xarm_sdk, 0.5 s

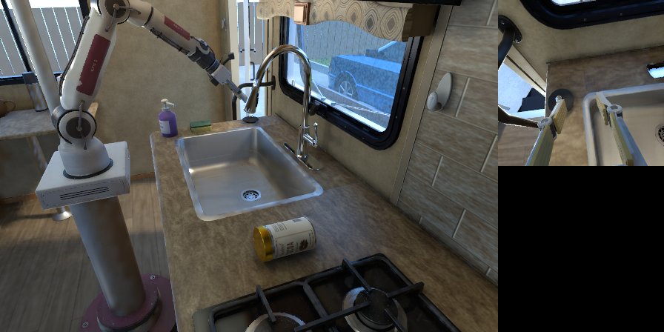R 671 171 322, 66 1 -75, 6 -100 4, 54. Camera 272 -1088 713, 28 82 -49, 94 -33 -2
arm.set_servo_cartesian([670.8, 170.9, 322.5, 177.0, -40.9, 5.2])
arm.set_gripper_position(319)

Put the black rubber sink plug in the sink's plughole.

arm.set_servo_cartesian([702.9, 231.4, 260.0, 180.0, -40.0, 8.5])
